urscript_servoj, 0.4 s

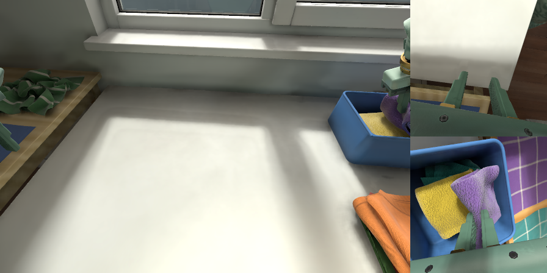R joints 122 32 -125 45 -118 99 -20, 695 -472 143, 5 -43 -90, -2 -90 43, 10. L joints 137 81 -96 129 158 -134 5, 390 354 216, -1 0 -100, -100 7 1, 36. Torso joints 170. Base. Head 6 46. Camera 227 8 462, 69 7 -72, 10 -99 0
servoj([2.1310, 0.5651, -2.1748, 0.7771, -2.0585, 1.7236, -0.3511]) # right
rq_move(232) # right
servoj([2.3924, 1.4220, -1.6822, 2.2485, 2.7620, -2.3337, 0.0857]) # left
rq_move(172) # left
set_torso([0.170])
set_base([0.000, 0.000, 0.0000])
set_head([0.1010, 0.8005])

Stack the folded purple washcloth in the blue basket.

servoj([2.0838, 0.5628, -2.1368, 0.7992, -2.0344, 1.6884, -0.2941]) # right
rq_move(243) # right
set_head([0.1030, 0.7995])
